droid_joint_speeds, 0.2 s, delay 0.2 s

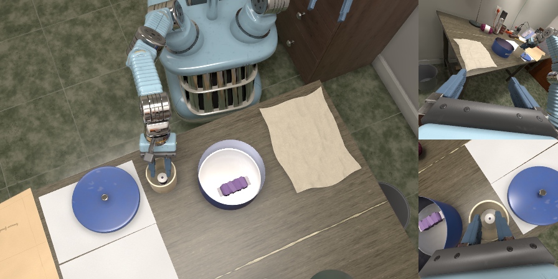R joints 9 41 42 31 122 -87 14, 692 -329 108, 49 -10 -87, -20 -98 0, 32. L joints 12 -42 -4 119 37 57 128, 330 263 185, 79 -50 -37, -44 -87 24, 94. Torso joints 240. Camera 1023 -296 1280, -32 10 -94, 22 97 3

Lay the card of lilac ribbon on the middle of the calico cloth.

[0.13, -0.09, 0.23, 0.42, 0.15, 0.40, -0.21, 0.66, 0.00, 0.00, 0.00, 0.00, 0.00, 0.00, 0.00, 0.00, 0.000]
